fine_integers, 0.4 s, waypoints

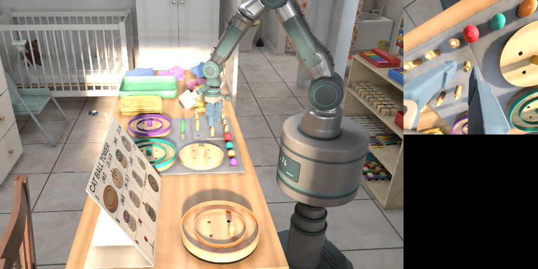R 376 -289 83, 0 0 -100, 86 51 0, 30. Base. Camera 977 1077 823, -33 -82 -47, -93 37 1
37557,-28899,8318,15512,27304,20,3026,0,0,0

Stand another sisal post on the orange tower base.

37627,-28902,5596,15518,27289,-4,3026,0,1,1
